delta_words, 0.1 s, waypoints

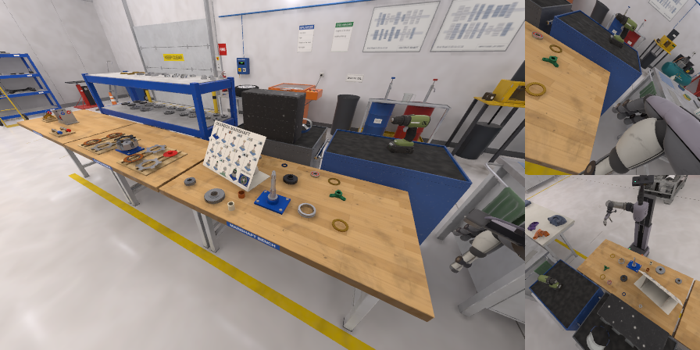R 383 315 200, -15 97 19, 72 -3 69, 81, tips 13 -10 103, 18 89 104, 3 90 105, -11 90 102. Base. Head 31 35. Camera 605, 0 57 82, 100 0 0

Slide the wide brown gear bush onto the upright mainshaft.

R left 2 away 2 tipaway 0t500500500i500500500r500500500 B511544501
